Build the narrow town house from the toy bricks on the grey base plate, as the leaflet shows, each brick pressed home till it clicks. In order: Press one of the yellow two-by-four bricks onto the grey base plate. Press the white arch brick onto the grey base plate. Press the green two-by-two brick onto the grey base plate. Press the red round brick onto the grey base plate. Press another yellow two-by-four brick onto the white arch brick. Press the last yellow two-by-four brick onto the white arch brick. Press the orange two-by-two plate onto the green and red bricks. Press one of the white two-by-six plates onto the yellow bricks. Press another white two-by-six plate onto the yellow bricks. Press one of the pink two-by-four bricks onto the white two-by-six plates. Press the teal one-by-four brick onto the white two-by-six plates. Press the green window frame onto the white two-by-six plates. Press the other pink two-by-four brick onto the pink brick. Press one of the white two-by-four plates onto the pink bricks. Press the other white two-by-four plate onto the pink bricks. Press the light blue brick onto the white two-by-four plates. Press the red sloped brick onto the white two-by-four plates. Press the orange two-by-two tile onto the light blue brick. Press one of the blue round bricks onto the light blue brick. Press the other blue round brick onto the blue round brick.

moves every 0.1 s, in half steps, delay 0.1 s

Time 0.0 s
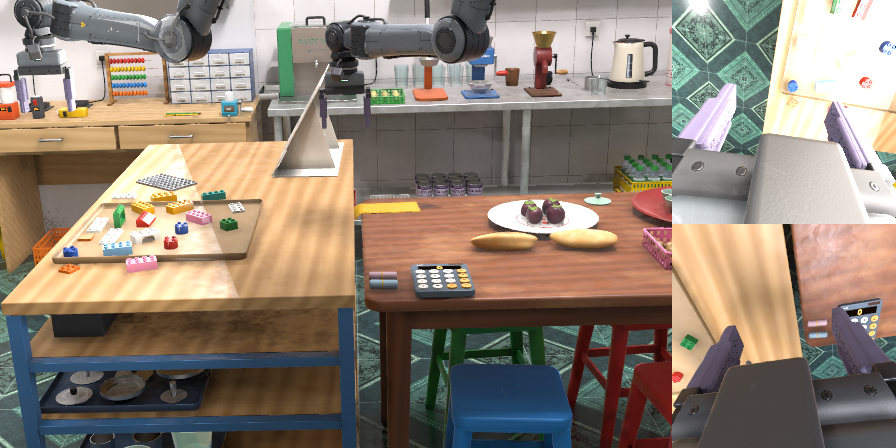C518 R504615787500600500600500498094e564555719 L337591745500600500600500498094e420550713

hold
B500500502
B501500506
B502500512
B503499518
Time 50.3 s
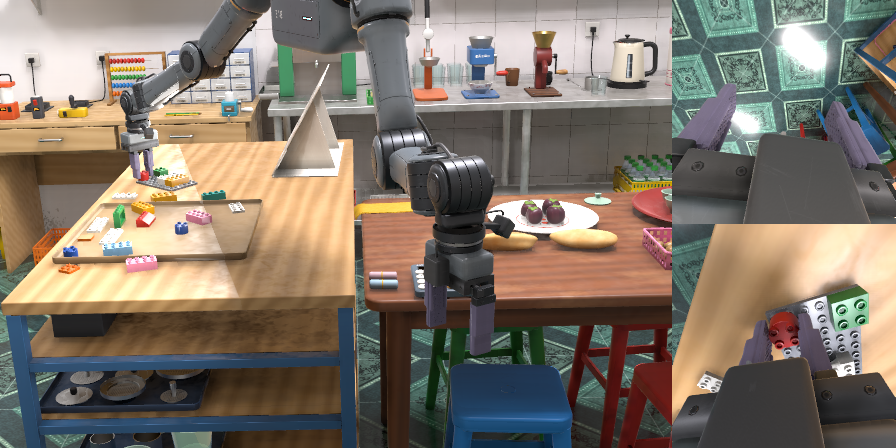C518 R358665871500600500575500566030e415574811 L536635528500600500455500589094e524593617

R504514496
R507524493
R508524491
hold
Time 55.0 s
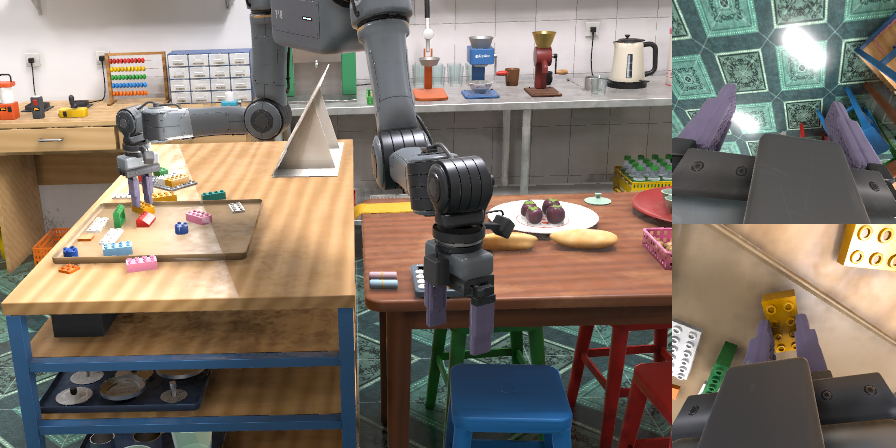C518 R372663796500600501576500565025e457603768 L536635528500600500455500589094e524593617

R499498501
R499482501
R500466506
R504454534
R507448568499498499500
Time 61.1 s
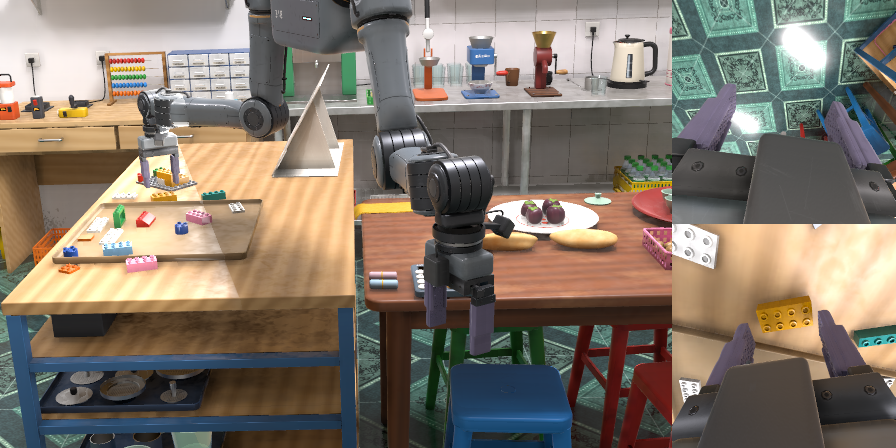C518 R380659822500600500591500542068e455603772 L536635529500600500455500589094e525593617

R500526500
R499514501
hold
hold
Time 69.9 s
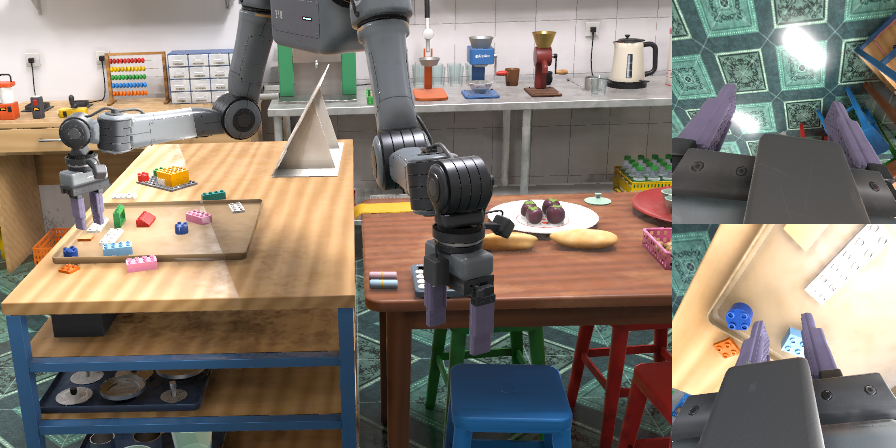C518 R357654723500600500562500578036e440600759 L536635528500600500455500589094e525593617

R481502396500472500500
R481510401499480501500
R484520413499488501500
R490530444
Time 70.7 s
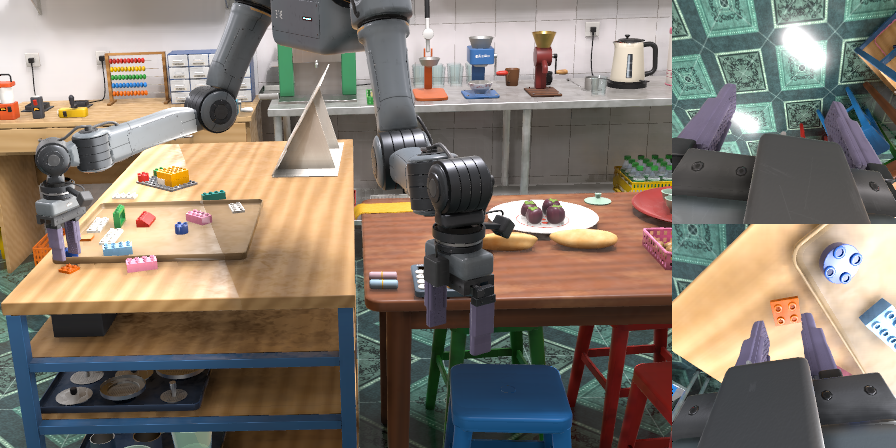C518 R352660695500600500545500589036e428592741 L536635529500600500455500589094e525593617

hold
hold
hold
R499500501
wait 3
R499514504500500500494
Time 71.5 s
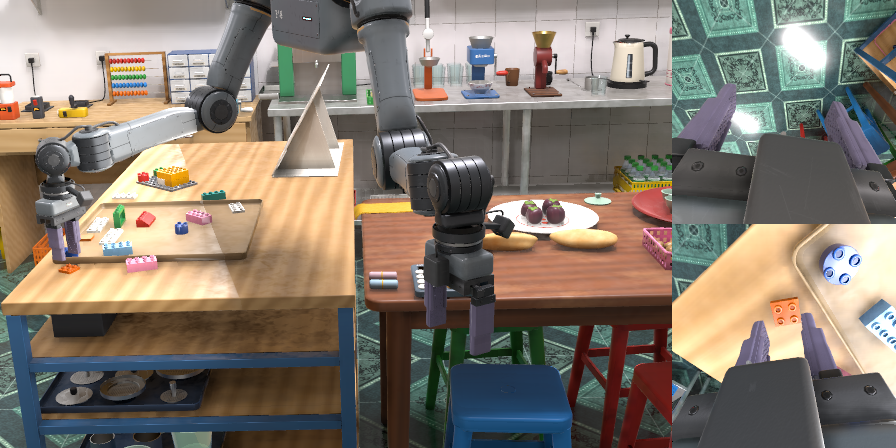C518 R352660696500600500545500589036e428593741 L536635528500600500455500589094e525593617

R499530507500502500500
R502532504
R500526500
R500516500
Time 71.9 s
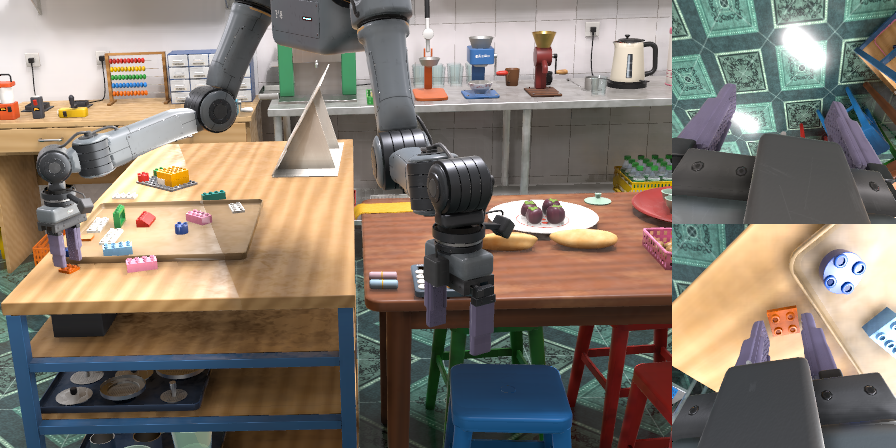C518 R352665697500600500546500589036e428592741 L536635528500600500455500589094e525593617

hold
R500500500
R500500500500500500470
hold
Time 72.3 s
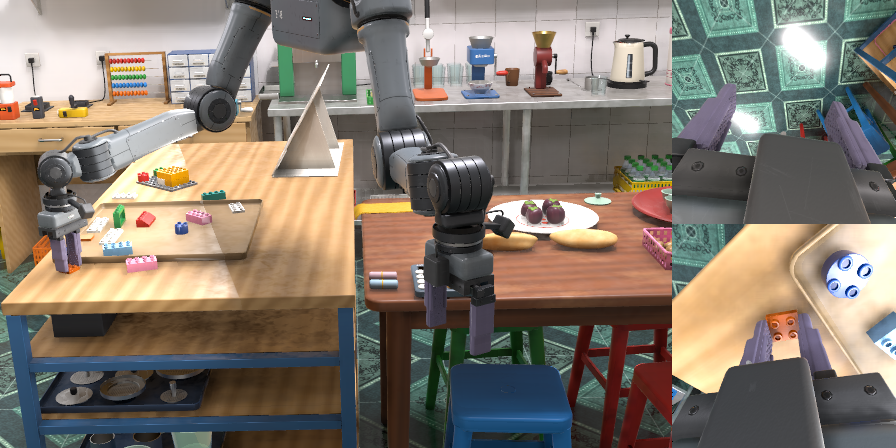C518 R352667697500600500546500589030e428592740 L536635528500600500455500589094e525593617

R500500500
hold
R500496500
R500482500
R499464504
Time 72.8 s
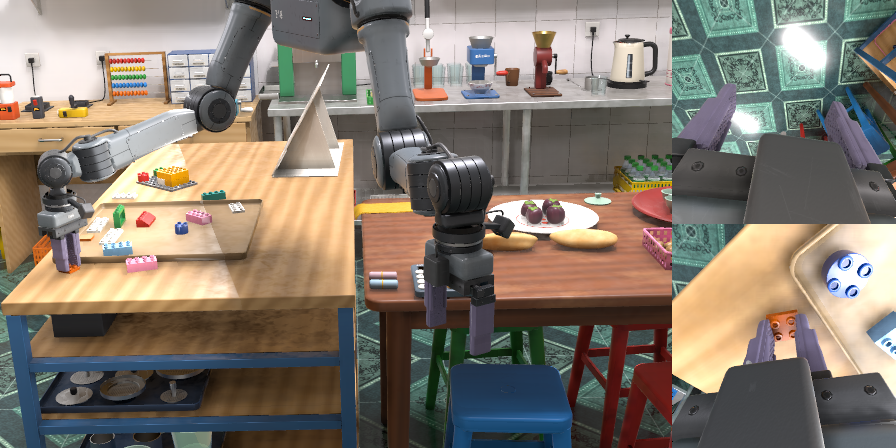C518 R352667697500600500546500589025e428592740 L536635528500600500455500589094e525593617

R501446525
R504434551
R509450580501502499500
R509472600
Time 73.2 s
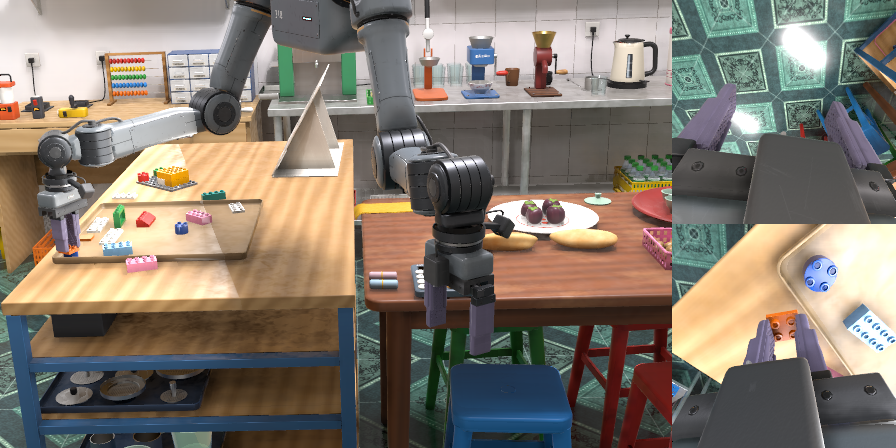C518 R352656702500600500546500589025e430595746 L536635528500600500455500589094e524593617

R511490610499504499500
R510498612500504500500
R510500612501504499500
R508498610501506499500
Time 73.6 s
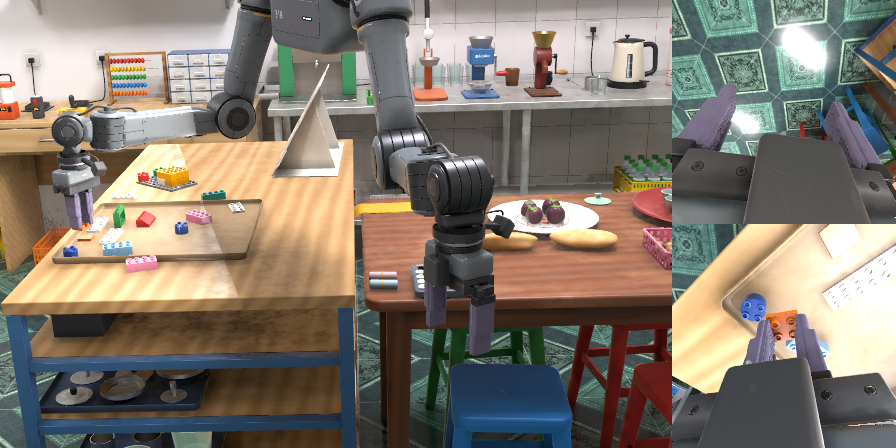C518 R354652725500600500548500588025e438600758 L536635528500600500455500589094e524593617

R510498609
R511500610501504501500
R511500610500506500500
R510500609501506499500
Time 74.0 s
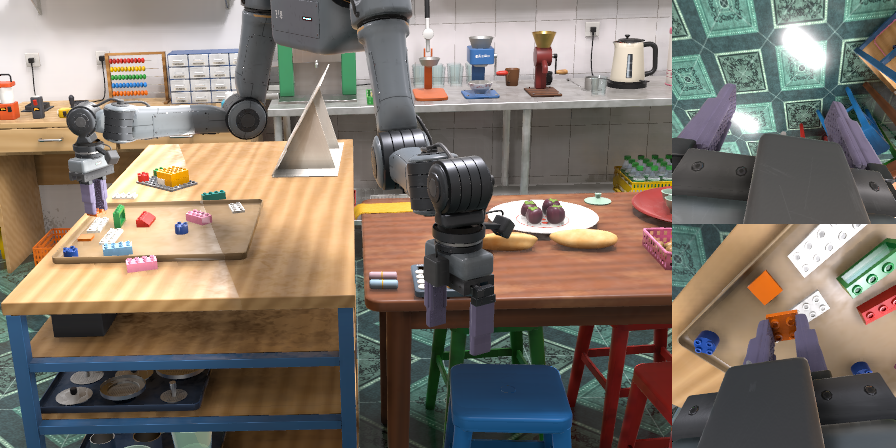C518 R356652750500600500551500586025e445602765 L536635528500600500455500589094e524593617

R508498607501504499500
R508498610501504501500
R510500609501504501500
R511500610501506499500
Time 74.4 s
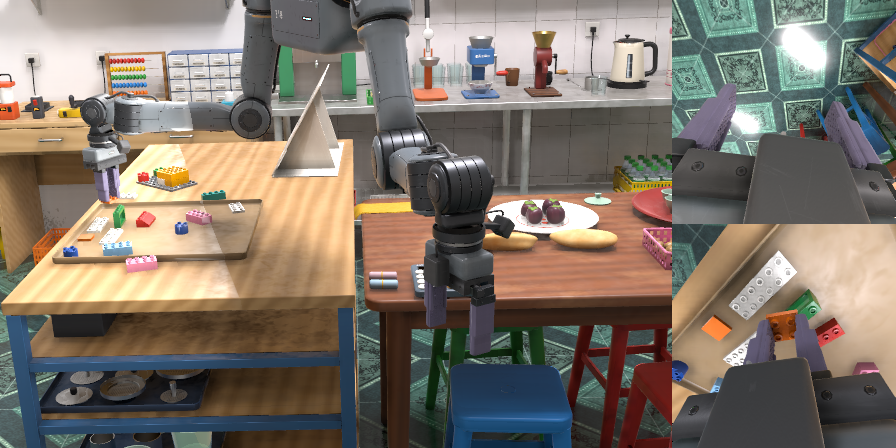C518 R358651774500600500554500584025e448602769 L536635528500600500455500589094e524593617

R510498609501506499500
R508498610500504500500
R508498610501504501500
R510498609501504501500
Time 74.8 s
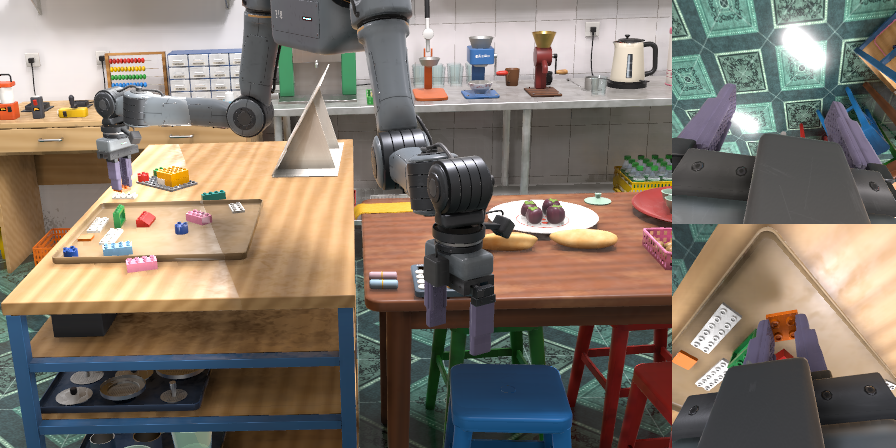C518 R360651798500600500557500582025e446602772 L536635528500600500455500589094e524593617

R510498609500504500500
R511498610501506499500
R508498610501506499500
R508498610501504501500
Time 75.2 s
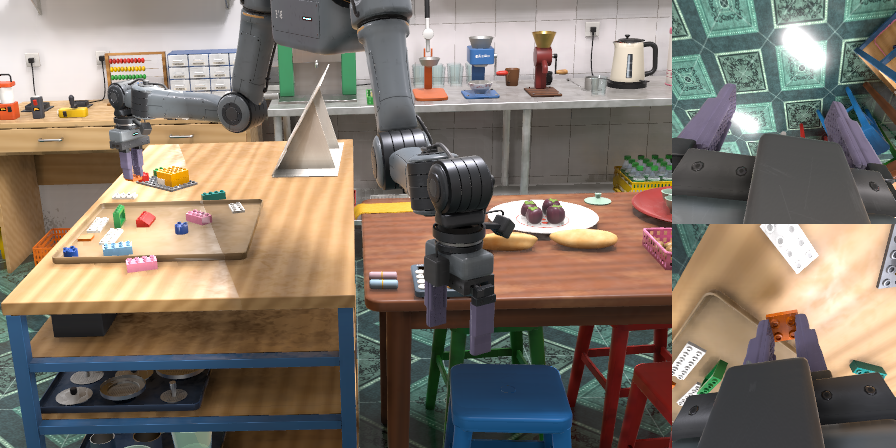C518 R363651823500600500560500580025e441600778 L536635528500600500455500589094e524593617

R510498609501504501500
R511498607501504499500
R511498610501506499500
R510498612501506501500
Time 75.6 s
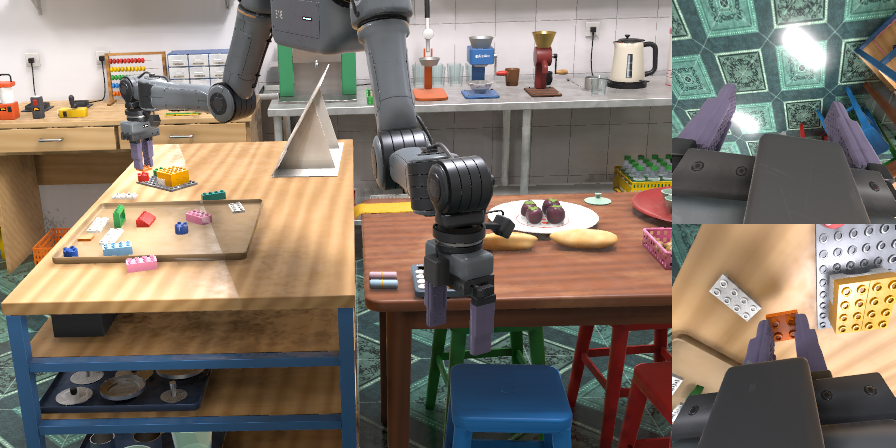C518 R365651847501600500563500578025e434595789 L536635528500600500455500589094e524593617

R508498610
R510500606500502500500
R509512597
R508526582
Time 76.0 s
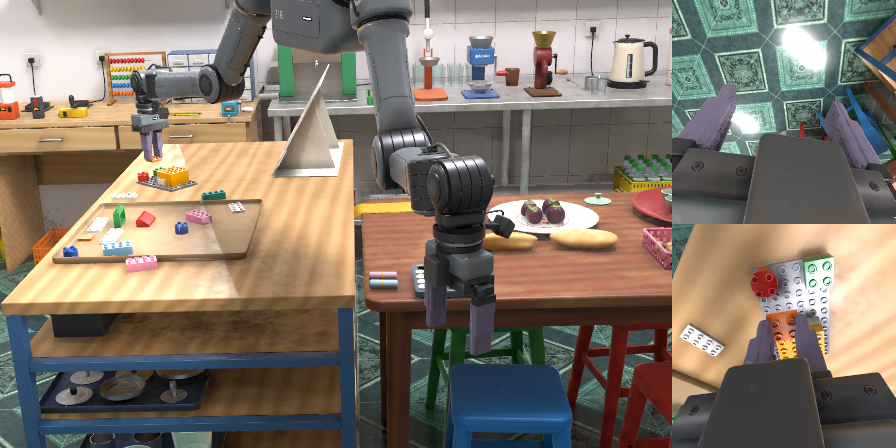C518 R367651871500600499565500576025e426586804 L536635528500600500455500589094e524593617

R503530547
R500526517
R501520501
R501514499
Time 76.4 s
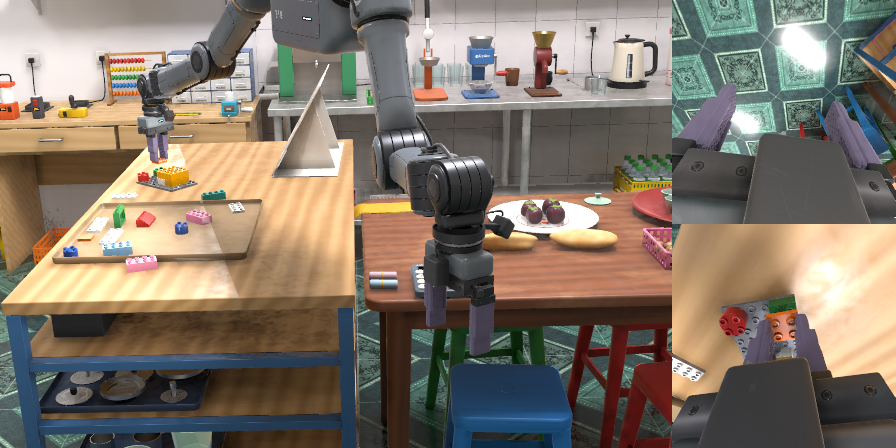C518 R368656883500600499565500576025e421575815 L536635529500600500455500589094e524593617

hold
hold
hold
hold
hold
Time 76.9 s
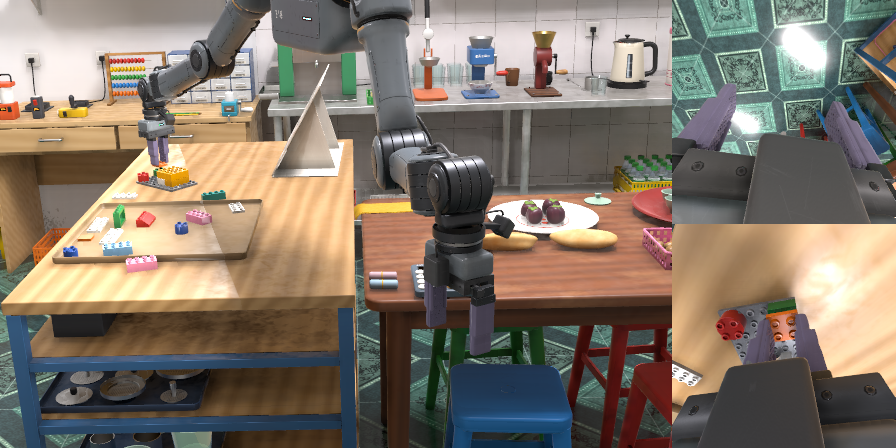C518 R368658883500600500565500576025e421574816 L536635528500600500455500589094e525593617

hold
R501500499
hold
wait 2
R501508499501502499500
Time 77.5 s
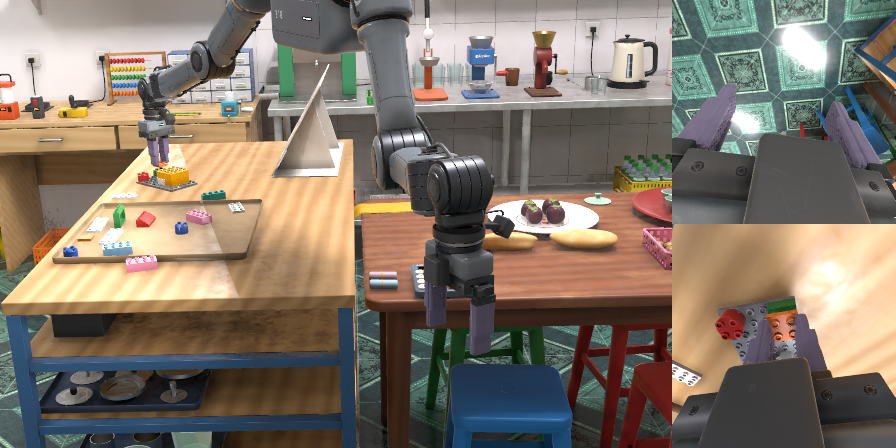C518 R368658883500600500565500576025e421575815 L536635528500600500455500589094e525593617

R501514499
R500510497
R499504501
R501502499
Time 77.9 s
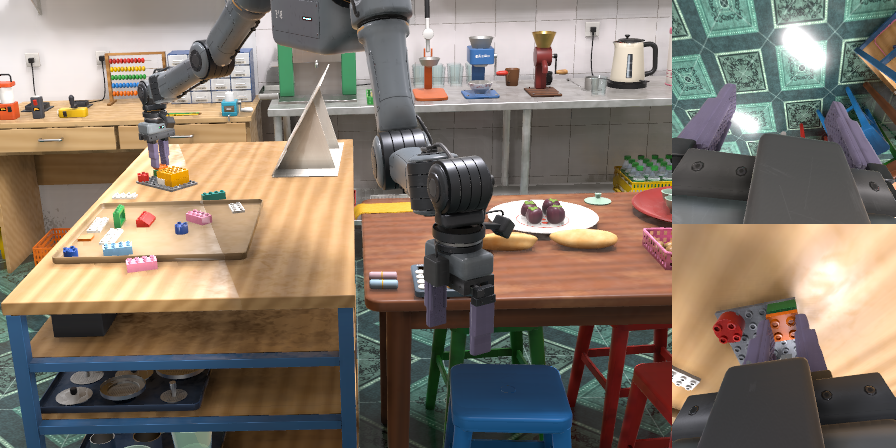C518 R368660882501600500566499575025e421574815 L536635528500600500455500589094e525593617

hold
hold
R497502500
R500512497
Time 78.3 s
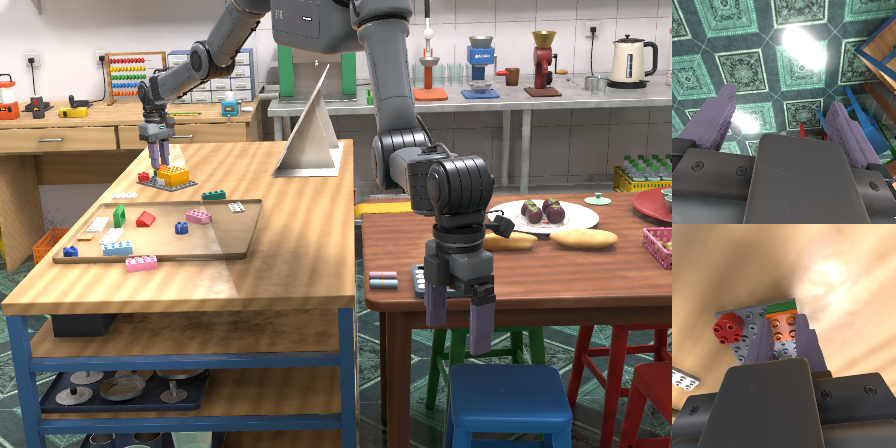C518 R368660882501600500566499575025e421574815 L536635528500600500455500589094e525593617

R506522494
R508522491
hold
hold
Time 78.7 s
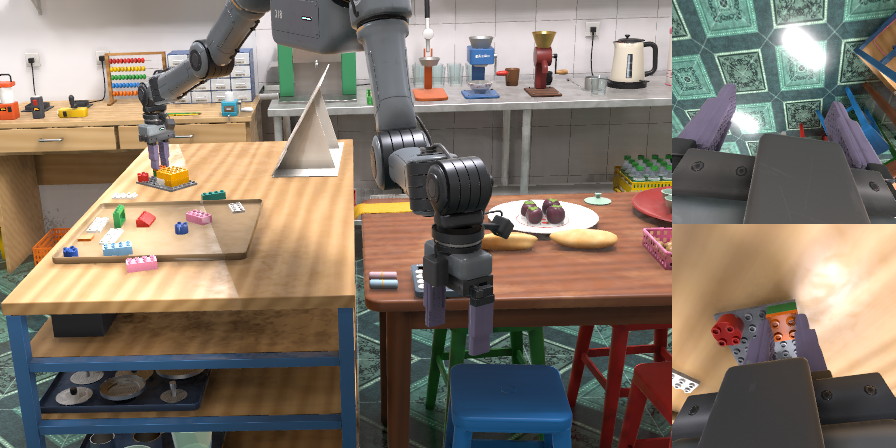C518 R368661882501600501566499575025e421574815 L536635529500600500455500589094e525593617

hold
R504508496
R501500499500500497510
R500498500499500499507
R499498501500500500500
hold
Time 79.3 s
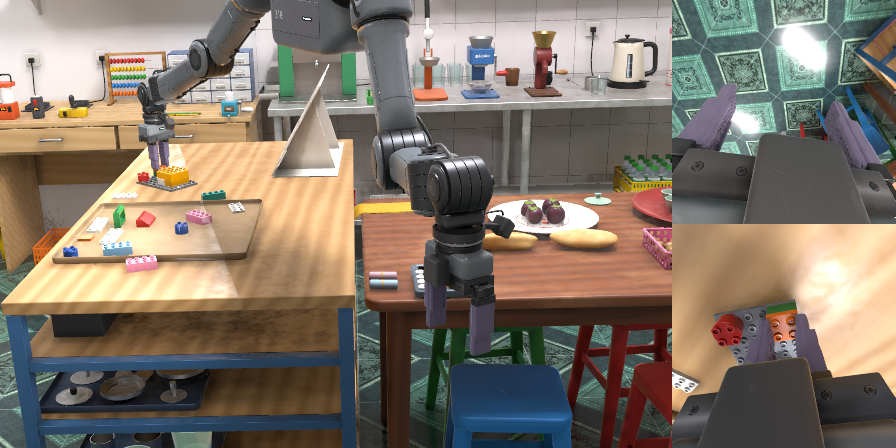C518 R368661882501600500566499575026e420573816 L536635528500600500455500589094e525593617

R501498499
R498488493
R492476482500500503540
R481476454500498503540
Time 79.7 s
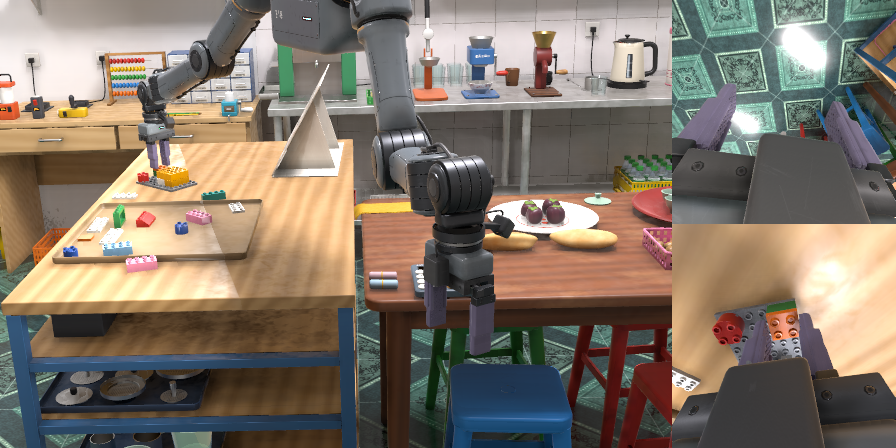C518 R368660882501600500566499575032e421575815 L536635528500600500455500589094e525593617

R470484421500496500540
R462490403500492500540
R461496399500488500540
R461498399499484499540
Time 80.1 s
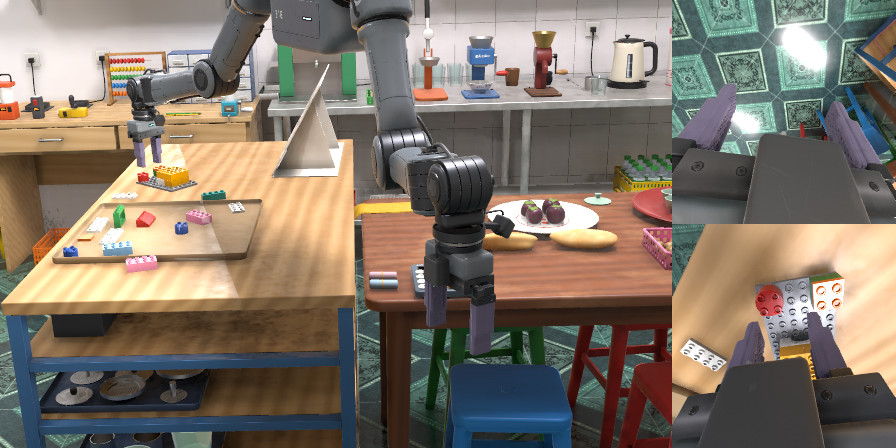C518 R362655867500600501564499577054e424586802 L536635528500600500455500589094e525593617

R461500399497482500500
R461500399499482501500
R462500400500482500500
R466498399500482500500
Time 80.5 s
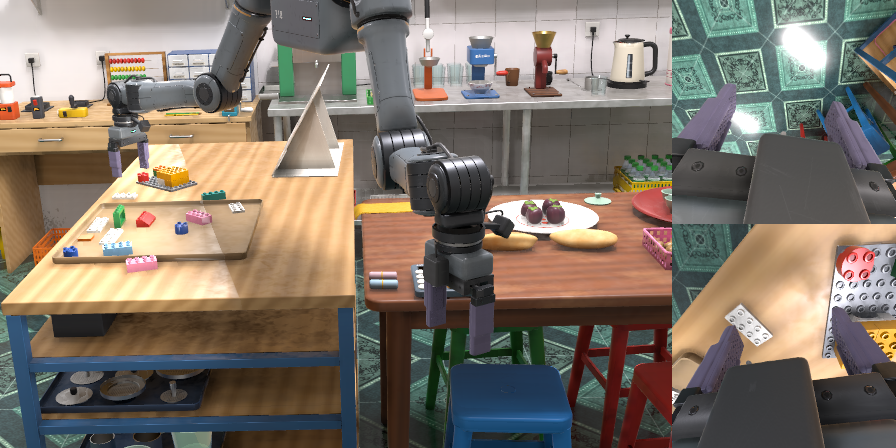C518 R354655845500600501553500585094e426592791 L536635528500600500455500589094e525593617

R472498399500484500500
R486500396499484499500
R499500394497482500500
R510500396499482501500
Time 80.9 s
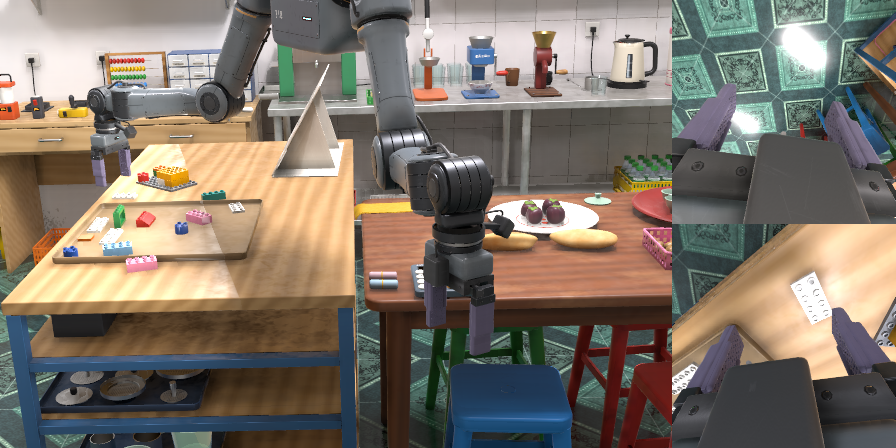C518 R348654822500600501542499591094e429595782 L536635528500600500455500589094e525593617

R519500396500482500500
R522498396499482499500
R522498396499482499500
R522498396500484500500
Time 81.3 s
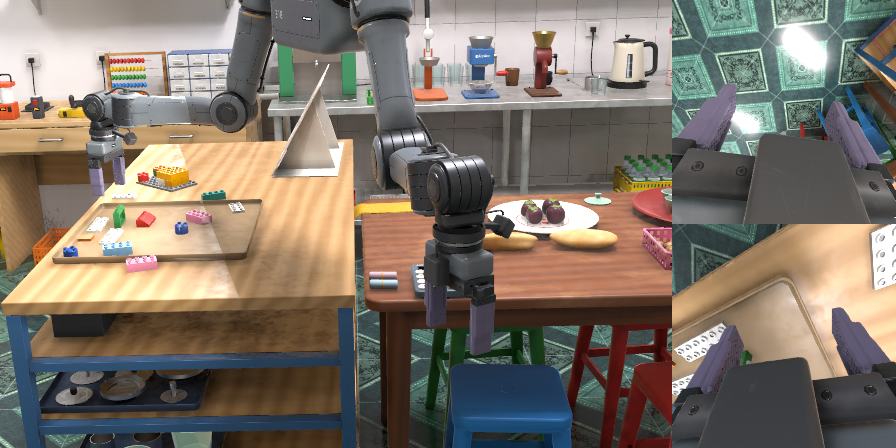C518 R351654799500600501528499596094e438600773 L536635528500600500455500589094e525593617

R524500396500484500500
R524498396499482499500
R523498398497482500500
R523498398499484501500
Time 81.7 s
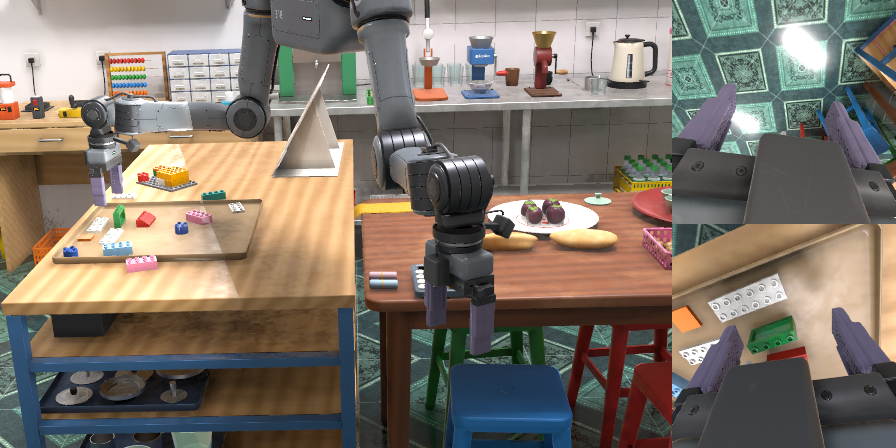C518 R356654776500600501516499599094e447602768 L536635528500600500455500589094e525593617

R523500398500486500500
R523508400499488499500
R519516410
R513528443500498500500
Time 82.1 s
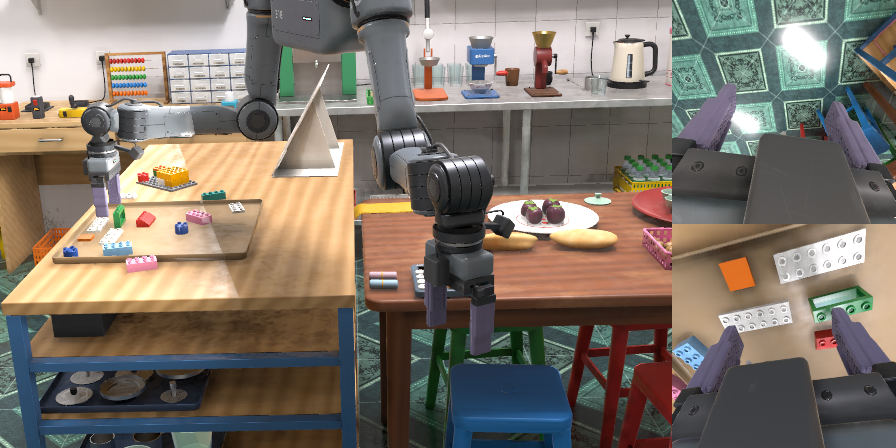C518 R361654753500600501505499600094e451603766 L536635528500600500455500589094e525593617

R504532479500498500500
R500520497
hold
hold
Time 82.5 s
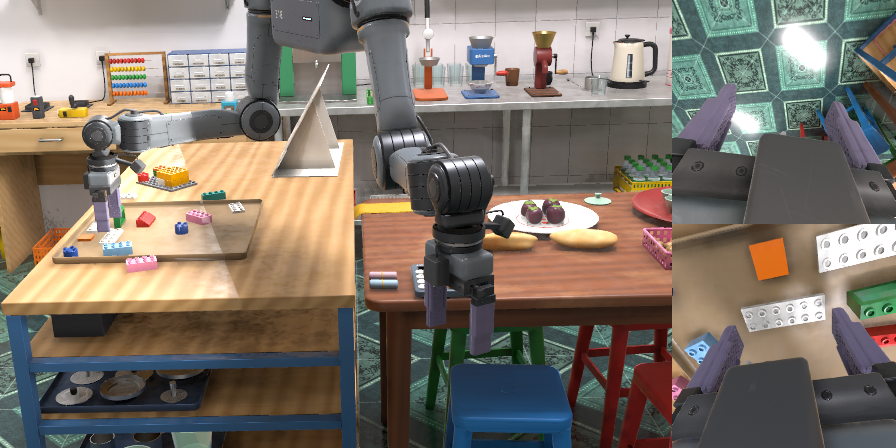C518 R363659746500600501503499600094e452603765 L536635529500600500455500589094e525593617

hold
hold
hold
R500516500
R499530501500502500500
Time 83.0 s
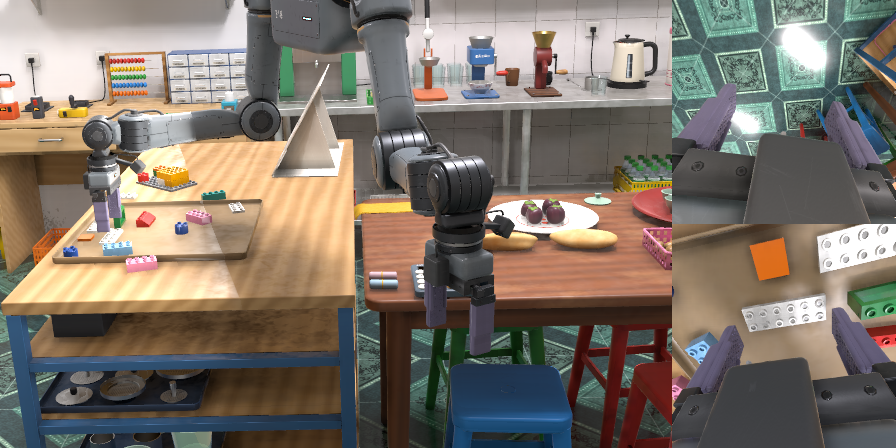C518 R363659745500600500503500600094e452603765 L536635528500600500455500589094e525593617

R500532503
R500526500
R500514500
R500504500
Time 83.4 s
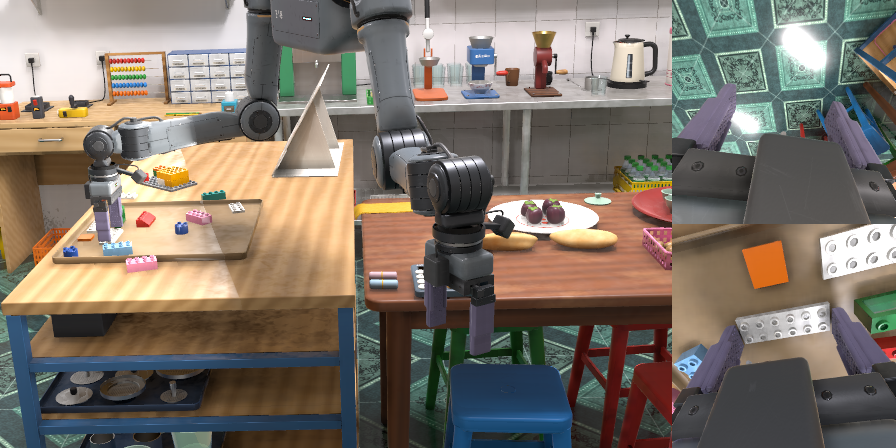C518 R363666746500600500504500600094e451603764 L536635528500600500455500589094e525593617

hold
R500500500500500500460
R500500500500500500460
R500500500500500500460
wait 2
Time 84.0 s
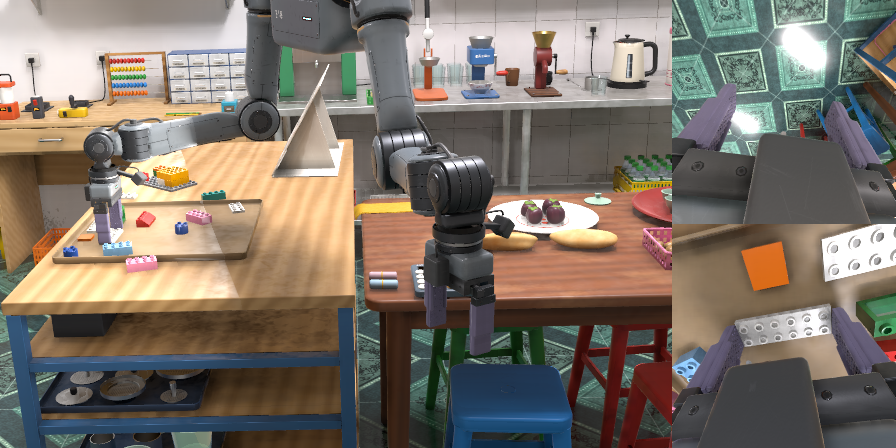C518 R363666746500600500504500600093e451603764 L536635528500600500455500589094e525593617

R500500500500500500460
R500496500500500500490
R500484500500500500490
R500466503500500500490
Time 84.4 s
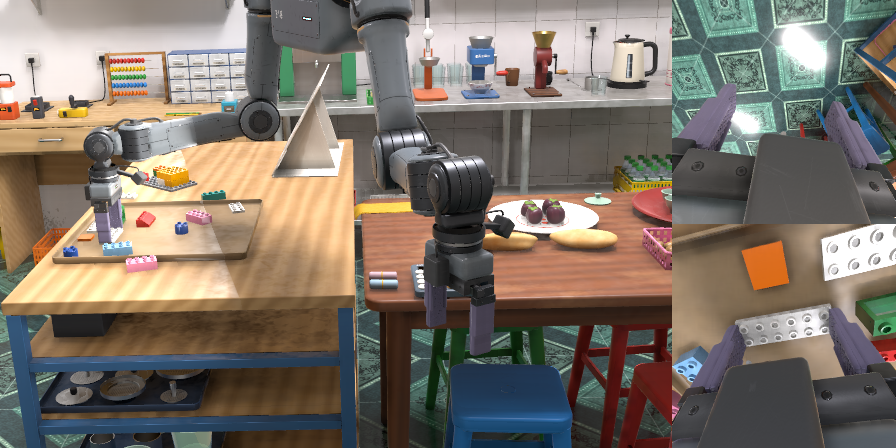C518 R363666746500600500504500600089e451603764 L536635528500600500455500589094e525593617

R496442516500498500500
R491428536500494500500
R485442565500488500500
R481466590501482499500
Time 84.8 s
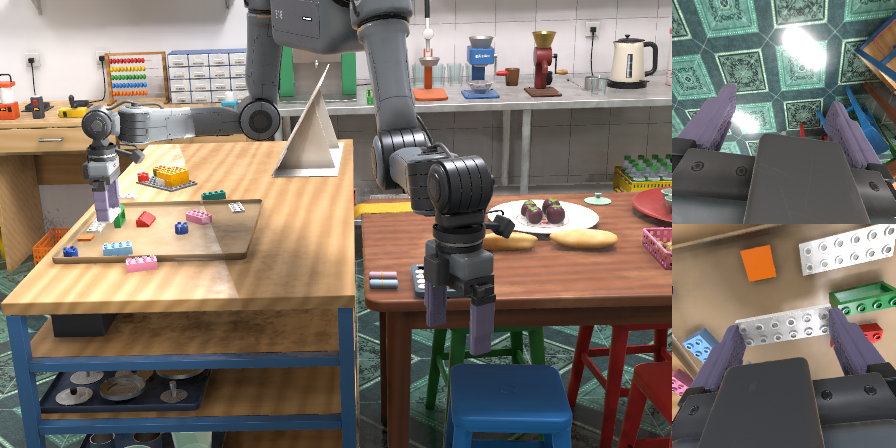C518 R362653751499600500501500600089e452603765 L536635528500600500455500589094e525593617

R478484601501478499500
R476492604500476500500
R476498604500476500500
R477500602500476500500
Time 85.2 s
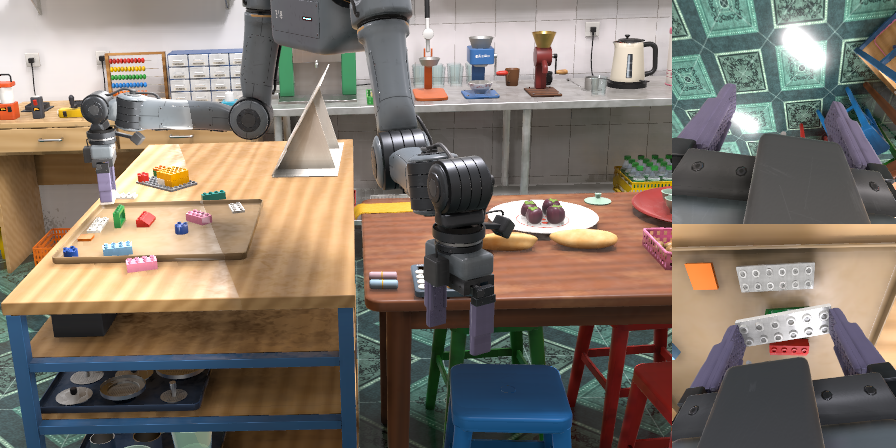C518 R357650774500600500484500599089e448602766 L536635528500600500455500589094e524593617

R476500604501476501500
R477498605501476501500
R481498604501476499500
R487498604501476499500
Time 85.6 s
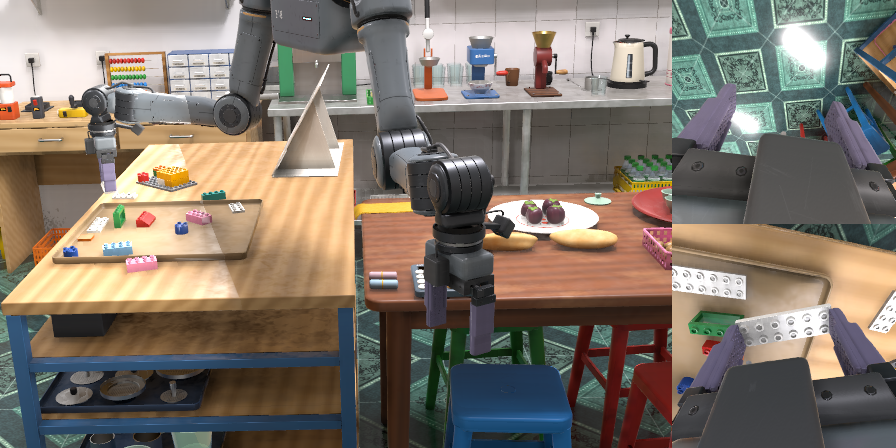C518 R352650797500600500465500594089e440600770 L536635528500600500455500589094e524593617

R501498603501474501500
R521498603501474501500
R535498600501476501500
R543498597500476500500
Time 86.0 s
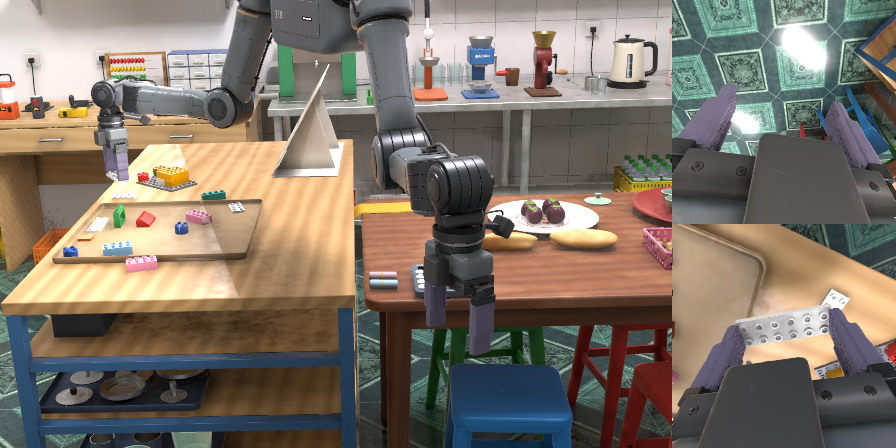C518 R354649820500600500447500585089e434598778 L536635528500600500455500589094e524593617

R548498595500476500500
R550498592501476499500
R552496594501476499500
R550498592500478500500
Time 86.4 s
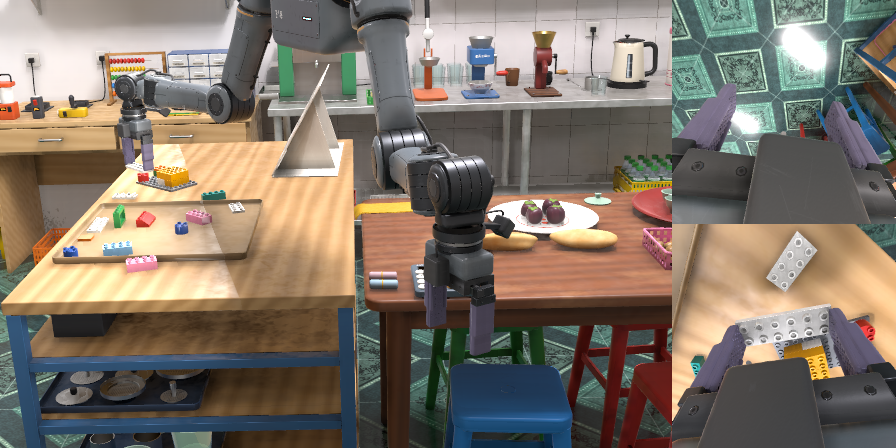C518 R364649840500600500432500574089e434597784 L536635528500600500455500589094e524593617

R549502588500486500500
R543508577501492499500
R528516552
R513520524501498501500
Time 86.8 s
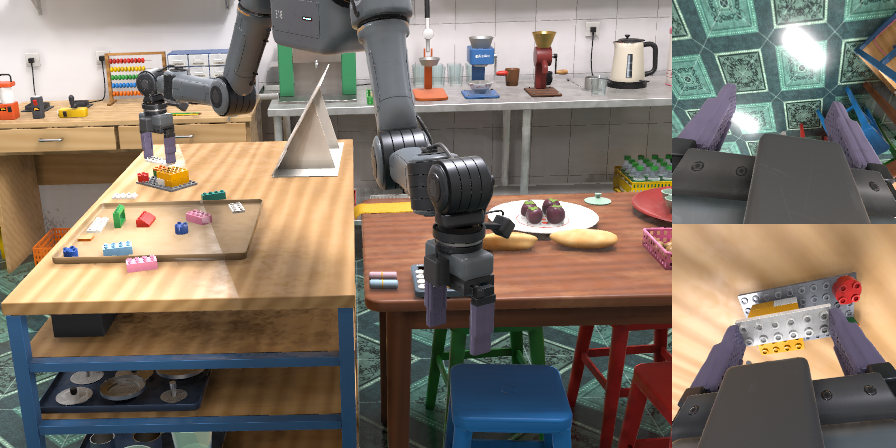C518 R374650859500600500425500566089e435594794 L536635529500600500455500589094e524593617

R504518507
R503514500
R500506500
hold
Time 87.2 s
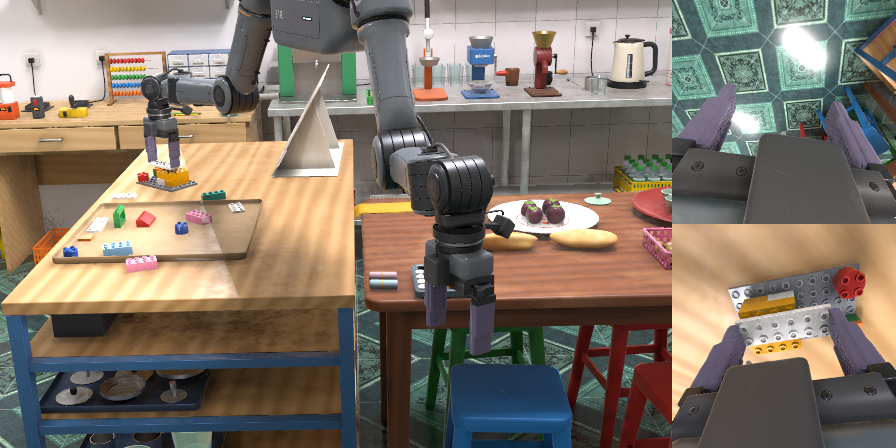C518 R375653860500600500425500566089e436594796 L536635528500600500455500589094e525593617

hold
R500500500
hold
R501504499500502500500
R500506497
R500508497
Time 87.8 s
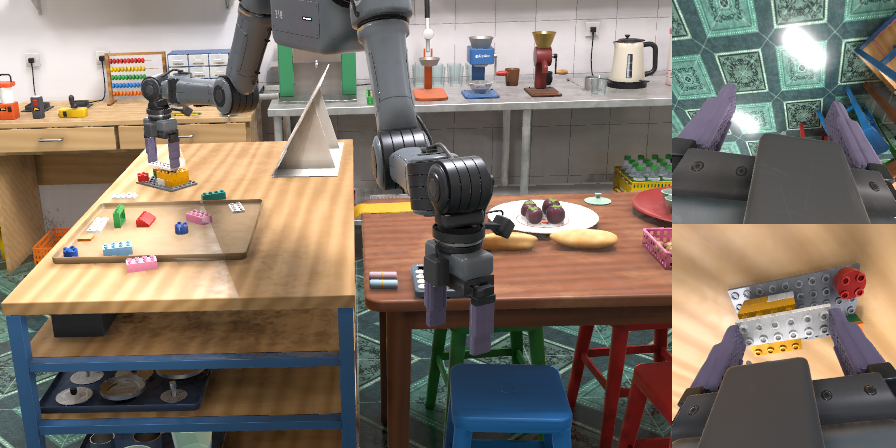C518 R375654860499600500425500567089e436594796 L536635528500600500455500589094e525593617

R501508499
R500506500
R500504500
R500502500500500500500
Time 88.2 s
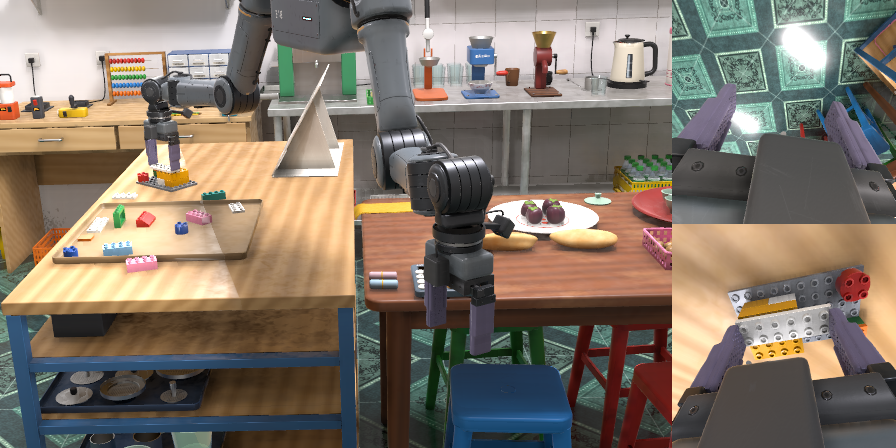C518 R375655860500600500425500567089e437594796 L536635528500600500455500589094e525593617

R501500499
hold
R499504499
R500518497
R504532496501500501500
R506534494
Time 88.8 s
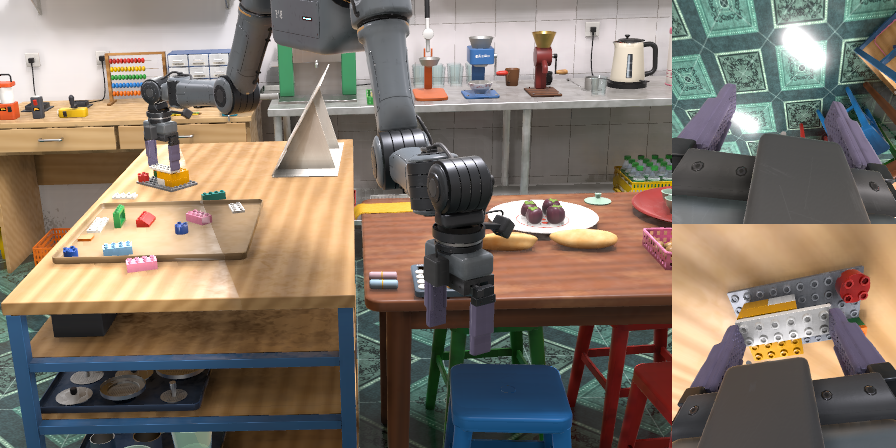C518 R375656860500600500425500567089e437593796 L536635529500600500455500589094e525593617

hold
hold
R503514497
R501502499500500500510
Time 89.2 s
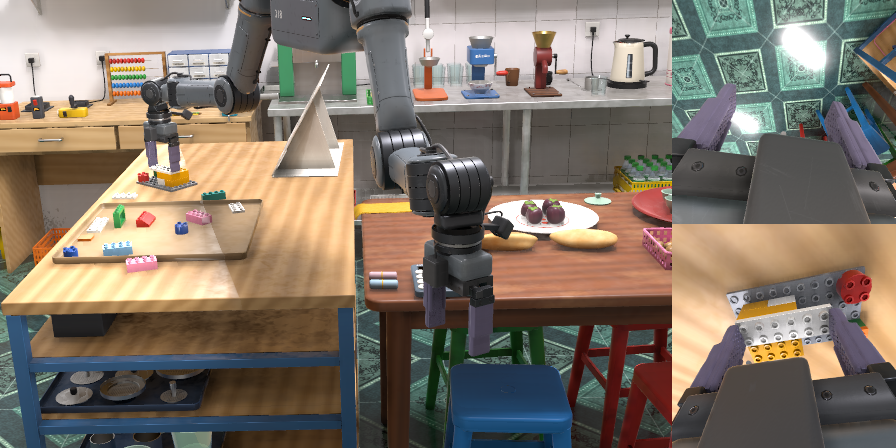C518 R375656860500600500425500567089e437594796 L536635529500600500455500589094e524593617

R500498500
hold
hold
hold
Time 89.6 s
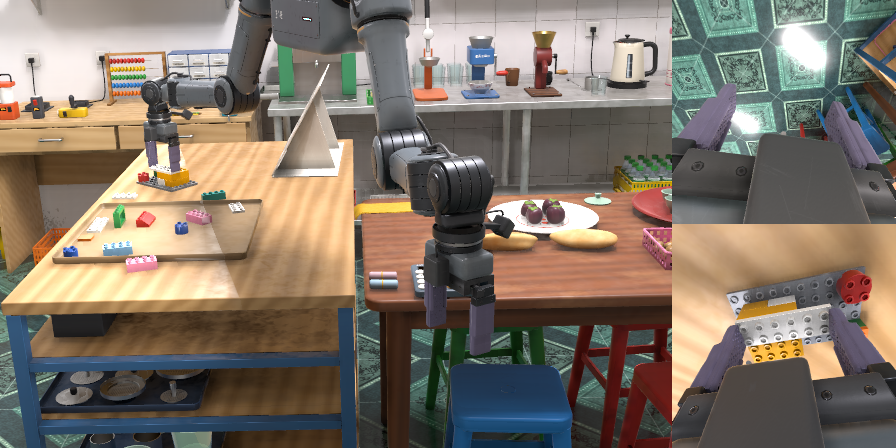C518 R375656860500600500425500567090e437594797 L536635528500600500455500589094e525593617

hold
R499498499
R498488493
R495476482
R486476451500504500500
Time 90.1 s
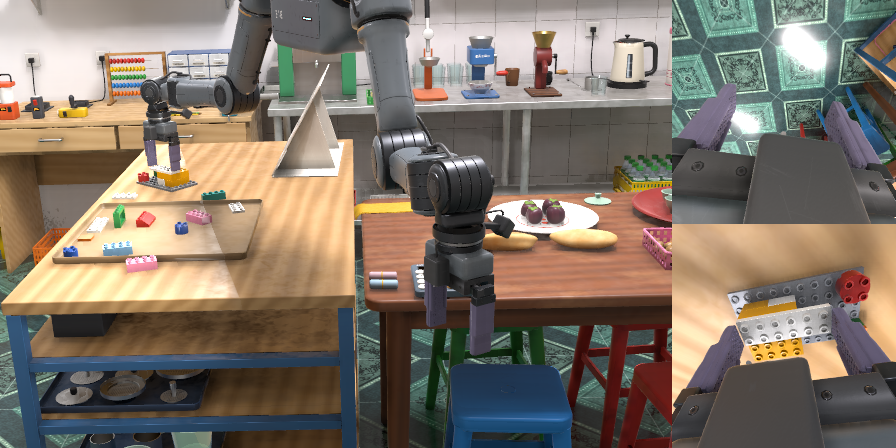C518 R375655859500600500425500567094e437594796 L536635528500600500455500589094e525593617

R475482419500510500500
R472492402500520500500
R471500397500526500500
R471502397500530500500
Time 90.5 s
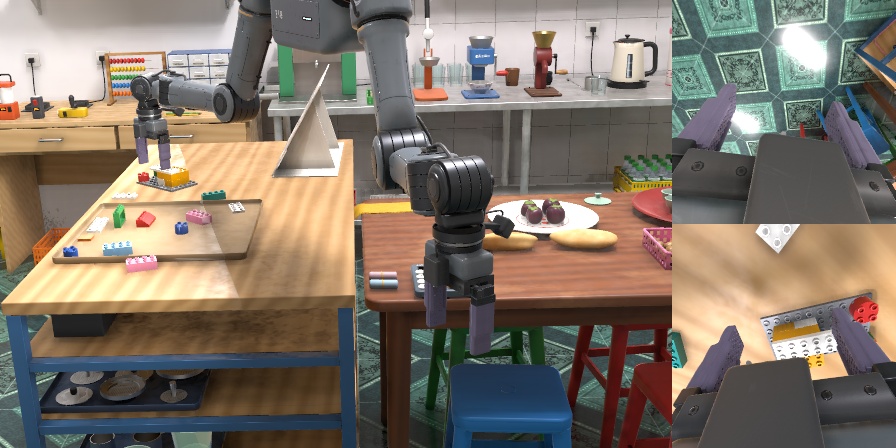C518 R371651844500600500431500573094e438598785 L536635528500600500455500589094e525593617

R471502397499532501500
R471502397497532500500
R471502397499532499500
R471502397500532500500
